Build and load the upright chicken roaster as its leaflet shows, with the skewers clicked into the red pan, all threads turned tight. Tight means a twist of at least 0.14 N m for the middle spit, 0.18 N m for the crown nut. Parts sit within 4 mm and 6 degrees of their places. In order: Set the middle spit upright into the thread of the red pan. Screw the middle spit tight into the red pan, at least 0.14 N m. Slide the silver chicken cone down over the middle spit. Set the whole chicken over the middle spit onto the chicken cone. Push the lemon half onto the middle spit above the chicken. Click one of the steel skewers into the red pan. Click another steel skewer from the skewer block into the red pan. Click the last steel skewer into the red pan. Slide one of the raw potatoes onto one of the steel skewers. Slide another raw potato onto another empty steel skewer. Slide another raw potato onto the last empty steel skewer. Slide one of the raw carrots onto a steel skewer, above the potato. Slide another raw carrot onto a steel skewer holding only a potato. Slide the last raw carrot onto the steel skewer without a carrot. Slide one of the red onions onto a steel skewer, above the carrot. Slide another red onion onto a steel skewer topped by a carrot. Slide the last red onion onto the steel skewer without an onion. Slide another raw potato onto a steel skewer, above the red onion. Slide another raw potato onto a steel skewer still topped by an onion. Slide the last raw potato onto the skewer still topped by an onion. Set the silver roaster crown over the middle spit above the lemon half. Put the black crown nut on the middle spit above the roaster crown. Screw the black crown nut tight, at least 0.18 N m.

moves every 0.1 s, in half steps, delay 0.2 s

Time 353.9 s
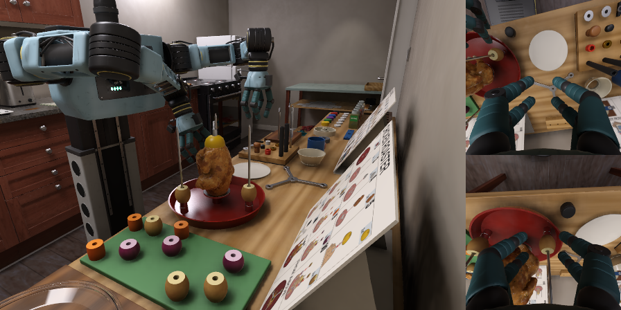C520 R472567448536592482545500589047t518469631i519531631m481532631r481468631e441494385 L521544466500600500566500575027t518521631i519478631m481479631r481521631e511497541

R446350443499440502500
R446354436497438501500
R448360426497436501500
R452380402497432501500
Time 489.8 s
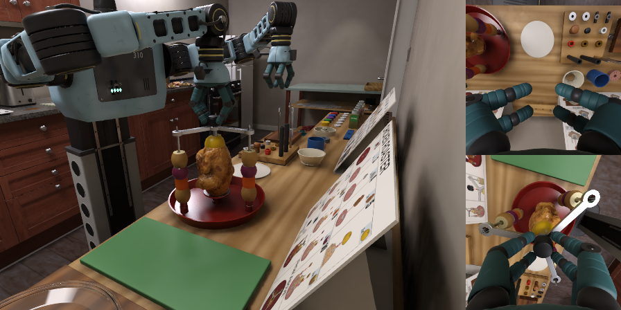C520 R488536420500600500400500505023t518480631i519520631m481520631r481480631e431494370 L538526472500600500549501587028t519522609i519478609m481478609r481522609e511494541

R496498499500408500500
R496500501500444500500
hold
hold
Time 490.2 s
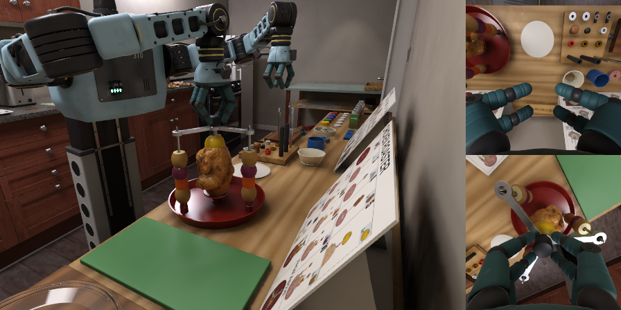C520 R488536420500600500415500448023t518480631i519520631m481520631r481480631e431495370 L538526472500600500549501587028t519522609i519478609m481478609r481522609e511494541

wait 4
R496500499
hold
hold
R498500499t500505500i500495500m500495500r500504500
R498502499499502497500
Rt500505500r500504500
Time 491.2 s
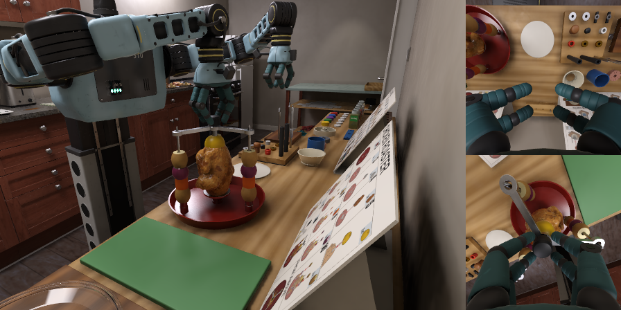C520 R488536420500600500417500445023t518480631i519519631m481520631r481480631e431495370 L538526472500600500549501587028t519522609i519478609m481478609r481522609e511494541

R496500499500504500500t500506500i500495500m500495500r500504500
R496498499500504500500t500505500m500495500r500504500
R496498499500504500500t500506500i500495500r500505500
Rt500501500i500495500r500499500
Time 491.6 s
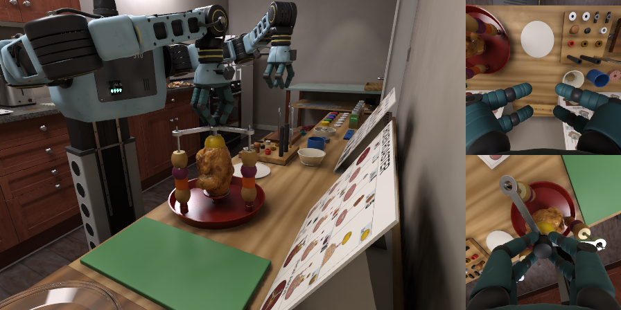C520 R488537420500600500416500446010t518488631i519513631m481514631r481485631e431495370 L538526472500600500549501587028t519522609i519478609m481478609r481522609e511494541

R496500499500508500500i500495500m500501500
R496500499500530500500t500506498i500495498m500493498r500507498
R498500499500560500500t500512495i500488494m500485494r500517493e501492503
R498500499500594500500t500514494i500486493m500482492r500520492
